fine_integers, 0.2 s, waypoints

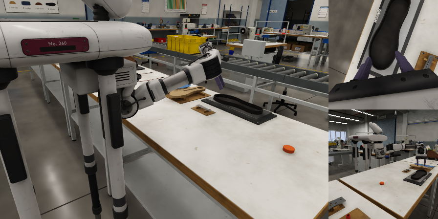R 857 22 960, 26 -41 -87, -85 -53 0, 64. Base. Camera -129 -740 1320, 56 73 -39, 80 -60 2
85659,2161,96024,24699,-13688,6455,6355,0,0,0

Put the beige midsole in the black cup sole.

83260,15137,94986,28367,-7044,7466,4540,-83,46,-4
